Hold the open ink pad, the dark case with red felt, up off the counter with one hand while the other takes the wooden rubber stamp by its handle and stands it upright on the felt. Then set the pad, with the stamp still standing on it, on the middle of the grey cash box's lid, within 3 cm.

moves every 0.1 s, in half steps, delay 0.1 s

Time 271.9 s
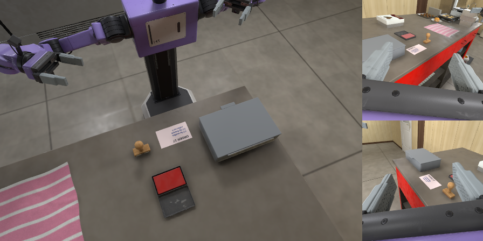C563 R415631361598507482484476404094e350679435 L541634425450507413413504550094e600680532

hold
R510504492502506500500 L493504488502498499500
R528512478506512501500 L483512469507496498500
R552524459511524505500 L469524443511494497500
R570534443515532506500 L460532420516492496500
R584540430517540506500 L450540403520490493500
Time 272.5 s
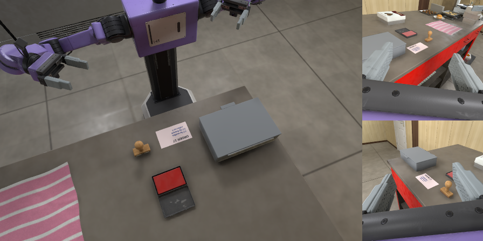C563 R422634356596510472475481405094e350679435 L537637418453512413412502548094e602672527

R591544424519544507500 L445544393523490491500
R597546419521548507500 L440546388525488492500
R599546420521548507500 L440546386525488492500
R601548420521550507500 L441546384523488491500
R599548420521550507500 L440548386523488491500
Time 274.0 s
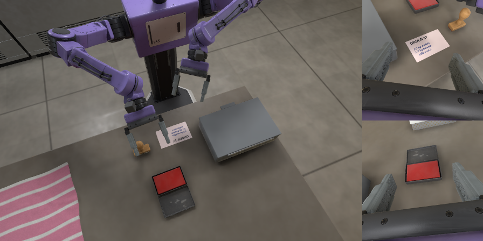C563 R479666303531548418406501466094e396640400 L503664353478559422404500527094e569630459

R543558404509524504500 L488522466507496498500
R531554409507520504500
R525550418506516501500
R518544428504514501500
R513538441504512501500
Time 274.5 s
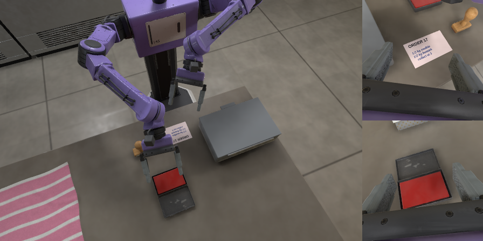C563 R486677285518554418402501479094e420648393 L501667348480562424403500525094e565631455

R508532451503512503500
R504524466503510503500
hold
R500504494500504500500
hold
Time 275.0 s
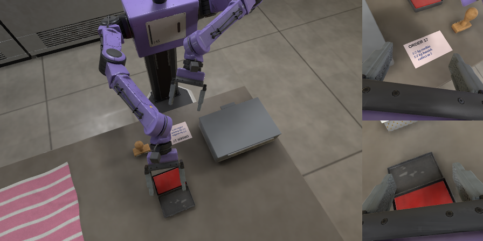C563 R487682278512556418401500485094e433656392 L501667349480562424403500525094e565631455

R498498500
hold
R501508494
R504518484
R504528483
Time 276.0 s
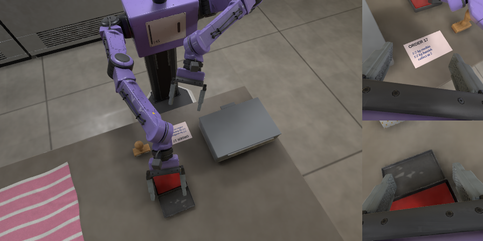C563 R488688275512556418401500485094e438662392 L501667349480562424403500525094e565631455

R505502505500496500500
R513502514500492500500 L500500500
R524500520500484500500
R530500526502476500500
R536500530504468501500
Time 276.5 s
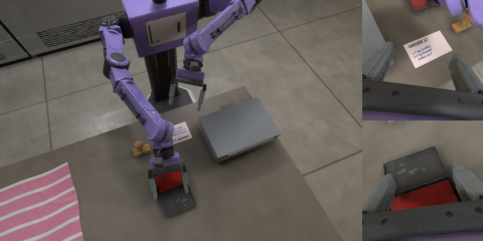C563 R491689277518556419402500478094e433660391 L501667349480562424403500525094e565631455

R539500533506462501500
R539500535506458501500
R536500536506458501500
R530500535507456504500
R525500533507456504500
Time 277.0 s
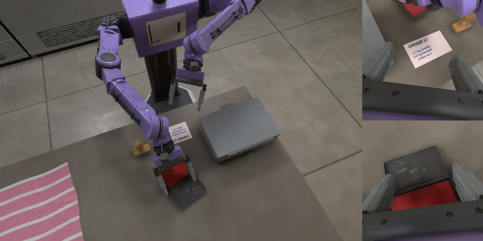C563 R499689285541560432414500448094e427659390 L501667349480562424403500525094e565631455

R518500534509456504500
R514500533509458506500
R508500533509458506500
R502500532506458508500
R498500531506460508500
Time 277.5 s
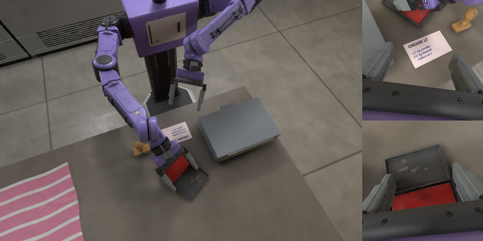C563 R502689292556566450434500425094e425662389 L501667349480562424403500525094e565631455

R495502528506462508500
R492502523506466508500
R491502520504472507500
R490500516504476507500
R493500513503482505500
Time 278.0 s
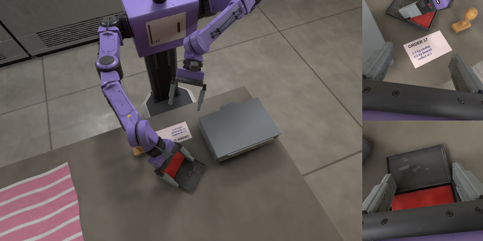C563 R500689296562570465451500413094e429662390 L501667349480562424403500525094e565631455

R494500509503486503500
hold
hold
hold
hold
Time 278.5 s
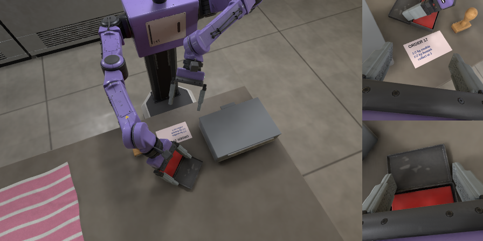C563 R499689297563572470456501410094e433662391 L501667349480562424403500525094e565631455

R500480500 L497502489500502500500
R498460501500502502500 L496506476500504500500
R485440509501506502500 L493512461500506500500
R471436517503510505500 L493514453500508500500
R445432529504516507468 L490516444500510500500
R419430543508522510500 L483520428500512498500
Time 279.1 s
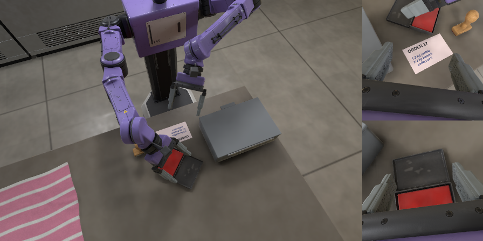C563 R497680299560573468453501412092e426656391 L501668342478562425404500528094e562636450

R397434554509528513500 L481526419500512498500
R387444562513532516500 L480530415500514500500
R387462564513534516500 L483534419500512500500
R392480561513532516500 L483536428498512501500
R401496555513530516500 L483536436498510500500
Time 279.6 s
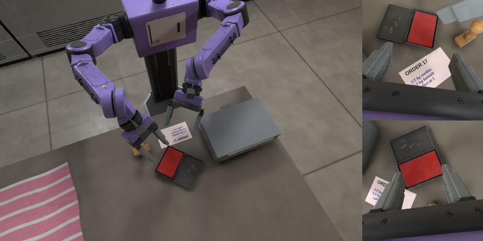C563 R474668311544581461433501426062e399646396 L496675324471563428407500538094e549649439

R411508550511526513500 L483534446498508500500
R426514541510522511500 L484532457500506500500
R440516534508516508500 L488530466
R459514525506512508500 L489524477
R478510515 L495514486498502500500
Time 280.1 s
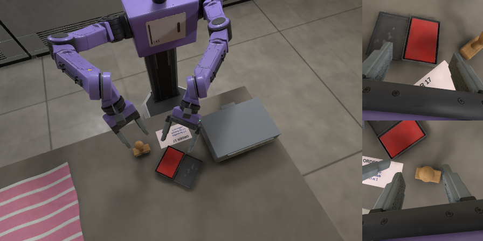C563 R458670320532586460423500437062e386644402 L493682315467563430409500542094e535658434

hold
R500500502
hold
hold
L499510496
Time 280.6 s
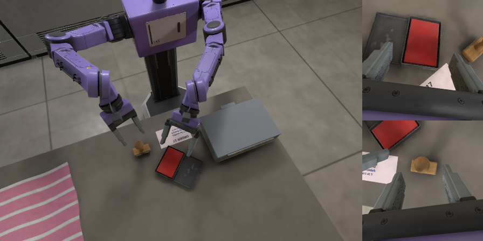C563 R457671321531587461422499438062e386644402 L493683314467563429410500543094e534659433

L498520491
L498528491500498502500
L498526493
L500520498
L500516500500500500500
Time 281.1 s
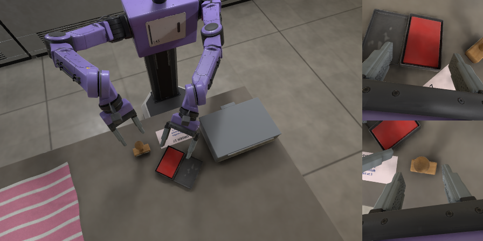C563 R457671321531587461422499438062e386644402 L492687313467562429409500542094e532662433

L500512500
L500508500
L500504500
hold
hold
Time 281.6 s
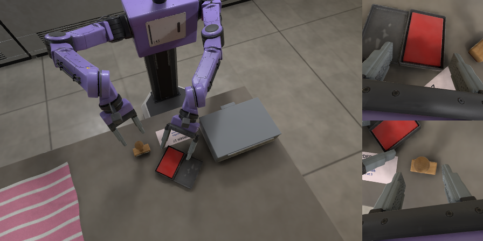C563 R457671321531587461422499438062e386644402 L492689313467562429409500542094e532663433

L502500500500500500460
L500500500500500500460
L500500500500500500460
L500500500500500500490
L500500500500500500490
L500500500500500500490
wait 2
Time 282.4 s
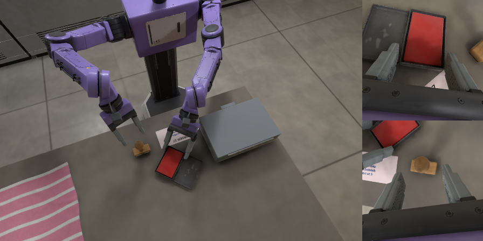C563 R457671321531587461422499438062e386644402 L492689313467562429409500542075e532663433

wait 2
R508518492 L499484504
R517536482500500498500 L498468508
R523554475 L498448514500504500500
R523554473 L499440518500506500500
R520548476500500500500 L496442526500512500500
R517538482 L494454532500514500500
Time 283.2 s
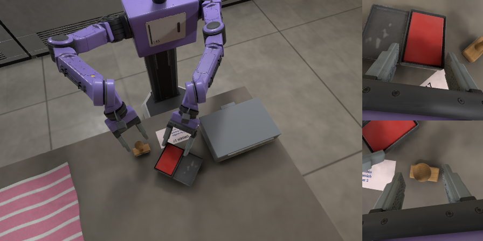C563 R461679316531587461422500437062e389647399 L492681315466563430410500544075e535658434

R511526488 L495472530500516500500
R508518492 L496486524500514500500
L496494516
hold
hold
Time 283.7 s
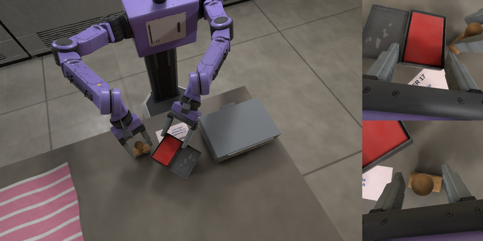C563 R463684314531587461422500438062e391649398 L491676320459563434415500552075e541655435

R500498500500500500465
R500500500
hold
hold
hold
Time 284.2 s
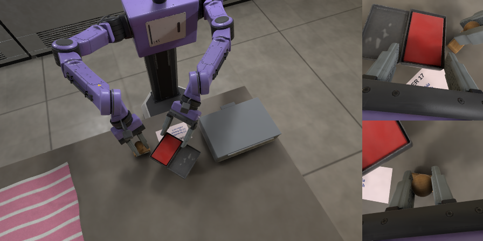C563 R463684314531587461422500438031e391649398 L491676320459563434415500552075e541655435

hold
R506482501500496500500
R512460503500494500500
R524428504500488500500
R533412506500484500500 L501498502500502502500
R549406508500474500500 L501498513500506502500
R563414512500468500500 L498500522500512502500
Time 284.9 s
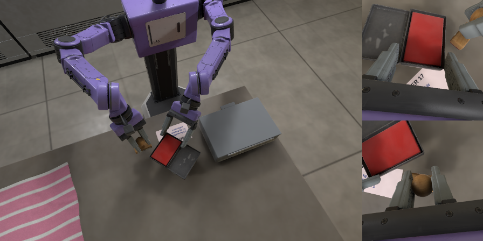C563 R468671315535587464428500431031e398644398 L491676320458562434415500553075e542655435

R571438512500464500500 L497500528498514500500
R571462512500466500500 L497500530498514500500
R562486509498470500500 L495500528500514500500
R553496509498474500500 L494498525500512500500
R544500507498478500500
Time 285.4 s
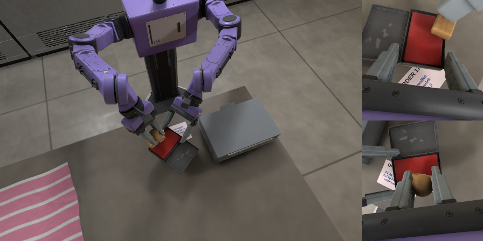C563 R481663317542587473446500416031e412641396 L490677326452562438421500561075e549655436

R533502506500484500500
R522502503500490500500
hold
L500500502
hold
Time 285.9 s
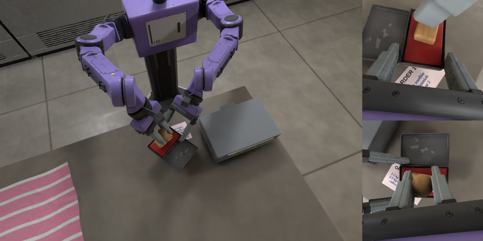C563 R486663317544587477453500412031e416642395 L490676327451562439422500562075e550655437

hold
R500508502
R500516502
R500522502500500498500
R498520500
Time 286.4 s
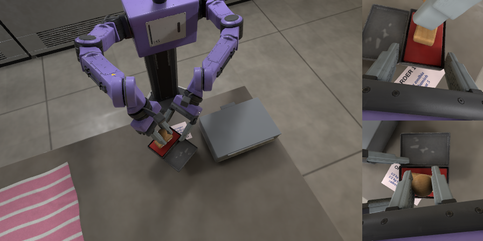C563 R486665317544587476453500412031e415643395 L490677327451562438422500562075e551655437

R498516500
R500512500
hold
R501504502
hold
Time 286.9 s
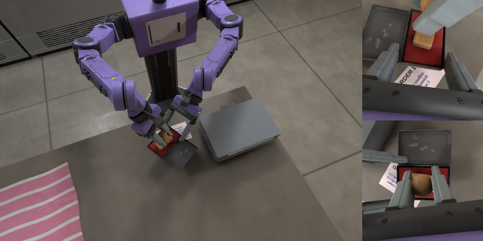C563 R486668317544586477453500412031e413644395 L490677327451562438422500562075e551655437

hold
hold
R500500500500500500517
hold
hold
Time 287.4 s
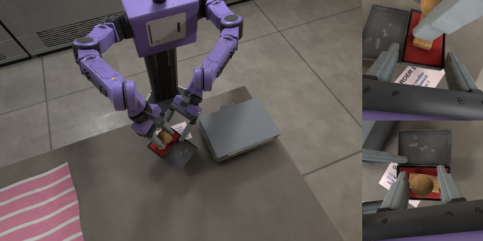C563 R486668317544586477453500412048e413644395 L490677327452562439422500562075e551655437

hold
R498496501
R492484506
R483468510
R471452517
R457444522
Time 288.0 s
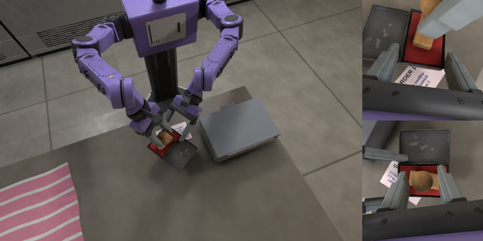C563 R484664318544586477453500412048e411642396 L490677327451562439422500562075e551655437

R445442529
R436450533
R433462535
R435474535
R443484531
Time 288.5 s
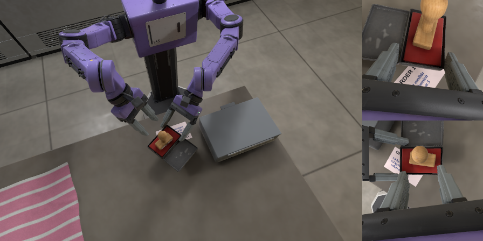C563 R471654325545586476453500412048e400639400 L490677327451562439422500562075e551655437

R452490527
R469494517
hold
hold
hold
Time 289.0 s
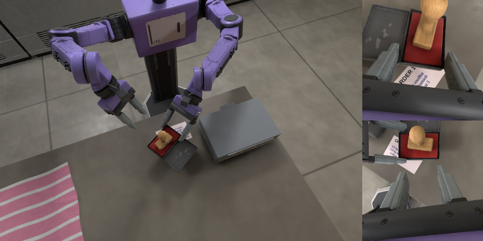C563 R465653328545586477453500412048e393639402 L490677327452562439422500562075e551655437

hold
hold
L510484502500498502500
L523470506500492502500
L548456514500484502500
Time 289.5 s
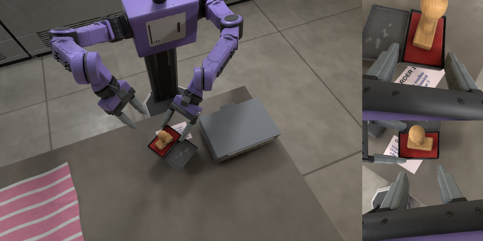C563 R465653328545586477453501412048e393639402 L492674327453562437420500560075e552654437

L571452522500476500500
L596456528500468500500
L613466535500462500500
L625480538500458500500
L628490539500456500500e570454567
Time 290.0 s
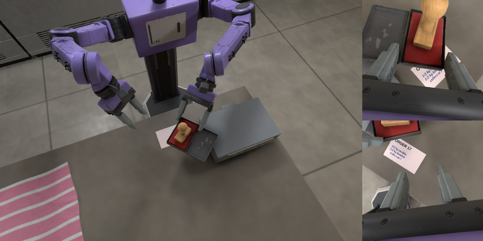C563 R465653328545586477453500412048e393639402 L510667333467561428409500541075e566645446

L628496539502456500500
L625500538502458500500
L616502538502460500500
L607504533500464500500
L592508529500468500500
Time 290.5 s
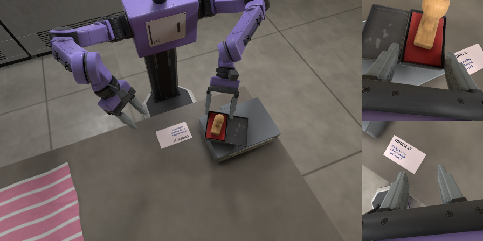C563 R465653328545586477453500412048e393639402 L538667341491562422401499510075e577638459

L575514523500474500500
L549524517500482498500
L531528510500490498500
L513526505
L506518501500498500500
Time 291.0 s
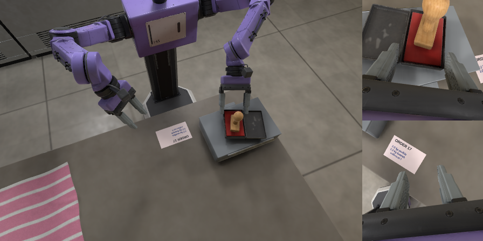C563 R465653328545586477453500412048e393639402 L546671344500562422400499500075e581638464

L502510500
L500504500
hold
hold
L498502500500500500511
hold
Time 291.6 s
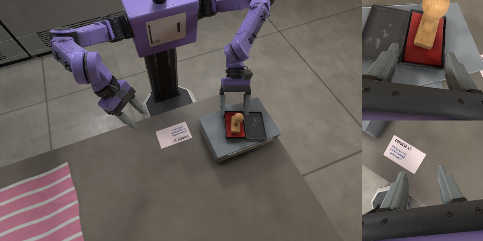C563 R465653328544586477453500412048e393639402 L547673344500562422400500499076e581638464

hold
hold
L501490504
L500476508
L501456521
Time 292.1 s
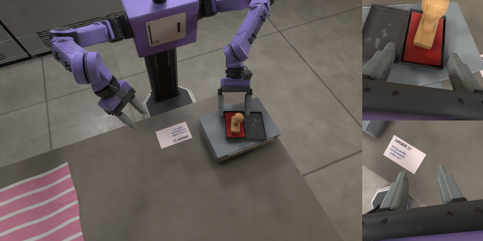C563 R465653328544586477453500412048e393639402 L547672344500562422400500499086e581638464

L500444539
L500440556
L500444566
L498452565
L500460558
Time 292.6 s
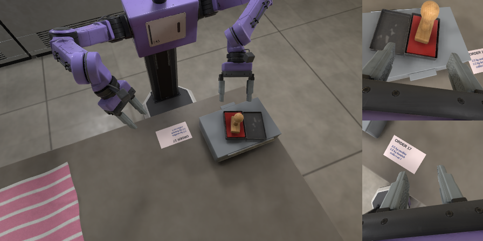C563 R465653328545586477453500412048e393639402 L547660355500562421400500499086e584634473

L500470541
L500484523
hold
R500500500
hold
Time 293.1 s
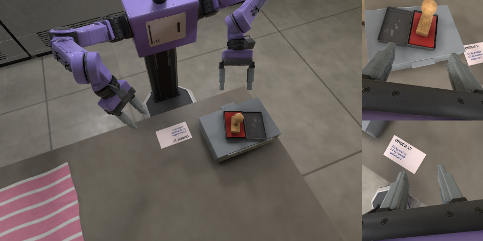C563 R465653328544586477453500412048e393639402 L547657360500562422400500499086e585632477

hold
hold
hold
hold
hold
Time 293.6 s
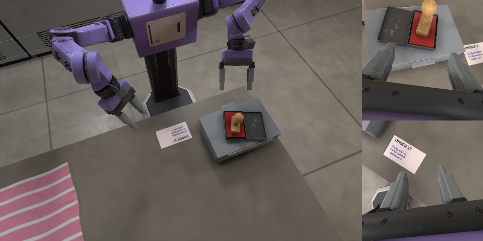C563 R465653328544586477453500412048e393639402 L547657360500562422400500499086e585632477

hold
hold
hold
hold
hold
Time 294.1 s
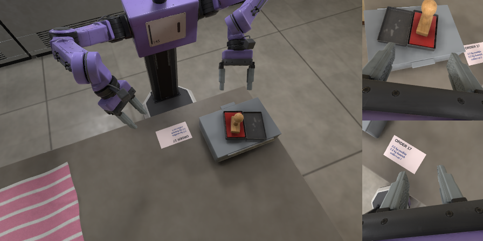C563 R465653328544586477453500412048e393639402 L547657360500562422400500499086e585632477

done
